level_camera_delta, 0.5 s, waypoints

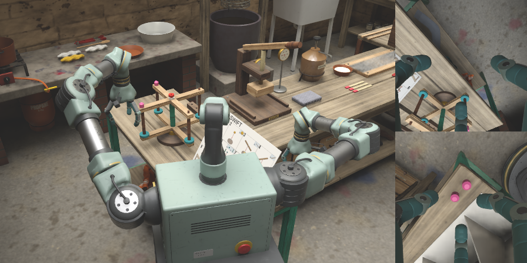R 401 1061 1296, 0 100 0, -77 0 -64, 53, tips 0 -41 147, 27 16 147, -27 16 147. L -275 814 1288, -1 100 0, -91 -1 -42, 84, tips 0 50 147, 43 -25 147, -43 -25 146. Base. Camera 1959, 0 56 83, 100 1 0

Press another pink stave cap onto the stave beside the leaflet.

R488575490500500500483t500513500i498499500m503498499 L500500500500500500501t500500500i500500500m500500500 B500500500
